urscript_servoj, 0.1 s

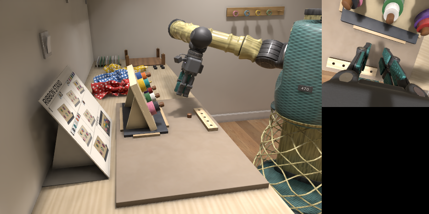R joints 128 68 63 124 -93 -91 93, 632 -384 917, 25 -22 -94, -65 -76 1, 34. Torso joints 457. Base. Camera 1474 235 1262, -70 -61 -37, -65 76 -2
servoj([2.2380, 1.1922, 1.0922, 2.1692, -1.6297, -1.5907, 1.6201])
rq_move(178)
set_torso([0.457])
set_base([0.000, 0.000, 0.0000])

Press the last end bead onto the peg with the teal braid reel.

servoj([2.1990, 1.1707, 1.0903, 2.1213, -1.4936, -1.5485, 1.5981])
set_base([0.000, 0.000, -0.0001])
